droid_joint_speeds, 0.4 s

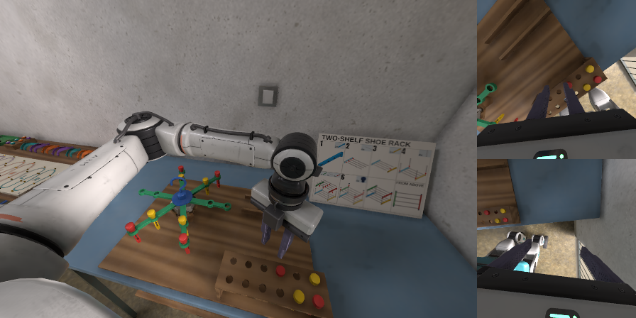R joints 126 73 -89 121 -61 114 -125, 310 -320 320, 0 0 -100, 0 -100 0, 128. L joints 93 24 -87 111 94 -93 69, 378 55 157, 0 1 -100, -30 -95 -1, 36. Torso joints 360. Base. Camera 150 39 549, 75 37 -55, 44 -90 0

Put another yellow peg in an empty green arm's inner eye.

[0.00, -0.01, 0.00, 0.00, 0.00, 0.00, 0.01, 0.00, -0.11, -0.55, -0.07, -0.03, -0.13, 0.08, 0.02, 0.72, 0.000, 0.000, 0.000, 0.000]
